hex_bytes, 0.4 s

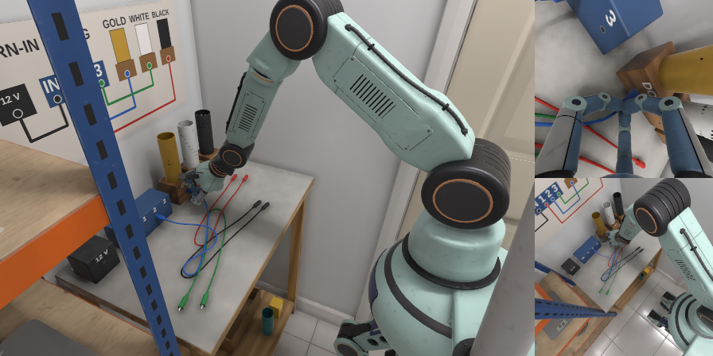R -218 588 763, -58 77 28, 4 -32 95, 1, tips 0 -9 133, 5 3 130, -8 6 134. Base. Camera 627, 0 57 82, 100 0 0

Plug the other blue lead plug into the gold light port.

86C8388628018017F2FFF80081F7E37DE7EC7E08327DF7C8800800800
